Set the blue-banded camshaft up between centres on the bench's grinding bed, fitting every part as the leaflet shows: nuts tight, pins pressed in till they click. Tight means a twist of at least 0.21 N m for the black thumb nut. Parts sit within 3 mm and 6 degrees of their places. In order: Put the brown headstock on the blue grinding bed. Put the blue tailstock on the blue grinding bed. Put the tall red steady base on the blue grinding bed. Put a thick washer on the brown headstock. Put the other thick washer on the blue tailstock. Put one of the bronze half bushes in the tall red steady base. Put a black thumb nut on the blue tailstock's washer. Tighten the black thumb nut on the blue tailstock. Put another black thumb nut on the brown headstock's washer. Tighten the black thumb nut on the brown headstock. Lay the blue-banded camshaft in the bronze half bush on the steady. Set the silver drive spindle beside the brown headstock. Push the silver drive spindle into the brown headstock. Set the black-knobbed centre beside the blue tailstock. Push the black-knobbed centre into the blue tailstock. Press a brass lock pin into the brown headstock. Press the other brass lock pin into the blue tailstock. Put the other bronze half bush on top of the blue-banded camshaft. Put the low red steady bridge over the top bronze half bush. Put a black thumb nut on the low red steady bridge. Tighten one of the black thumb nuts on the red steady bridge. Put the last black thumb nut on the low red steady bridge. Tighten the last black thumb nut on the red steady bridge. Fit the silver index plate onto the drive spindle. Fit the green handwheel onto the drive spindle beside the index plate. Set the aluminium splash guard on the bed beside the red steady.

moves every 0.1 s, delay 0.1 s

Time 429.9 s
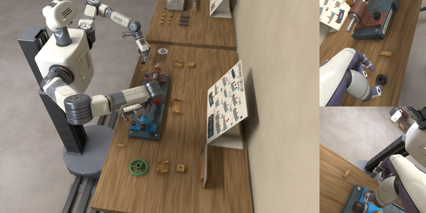C548 R466740447500600500401500515022t515521624i515572625m506544574r490540566l479539560e423679410 L469774617500600500440500580024t515480624i515426625m506457574r490460566l479461560e385706670

R500500500
hold
hold
L500508499
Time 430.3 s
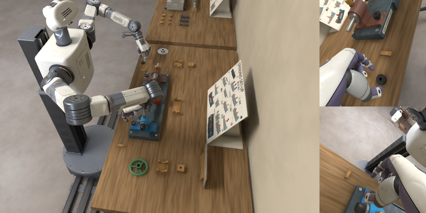C548 R466740447500600500401500515022t515521624i515572625m506544574r490540566l479539560e423679410 L469774617500600500440500580025t515481624i515425625m506457574r490459566l479461560e385706670

L501516499
L500520499
L500517500
L500510500
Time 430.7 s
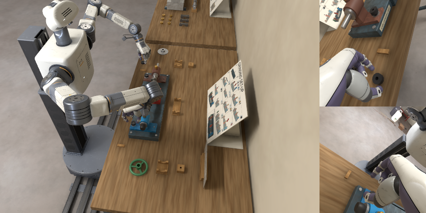C548 R466740447500600500401500515022t515521624i515572625m506544574r490540566l479539560e423679410 L470781617500600500440500580025t515481624i515425625m506457574r490459566l479461560e388706670

L500504500
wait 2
Lt500495500i500505500
hold
Lt500495500i500505500
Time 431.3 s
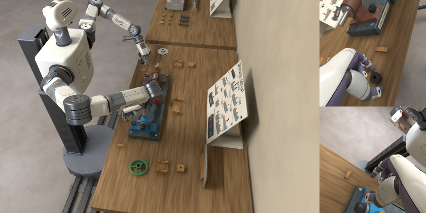C548 R466740447500600500401500515022t515521624i515572625m506544574r490540566l479539560e423679410 L470782617500600500440500580022t515479624i515427625m506457574r490459566l479461560e388706670

Lt500496500i500505500
Lt500497500i500505500
Lt500497500i500505500
Lt500496500i500505500
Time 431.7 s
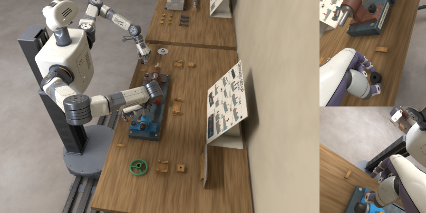C548 R466740447500600500401500515022t515521624i515572625m506544574r490540566l479539560e423679410 L470782617500600500440500580014t515474624i515433626m506457574r490459566l479461560e388706670

Li500506500
Lt500498500i500504499
Lt500493498i501509497m500500498r500500498l500500498
Lt501487496i502513495m500500497r500500497
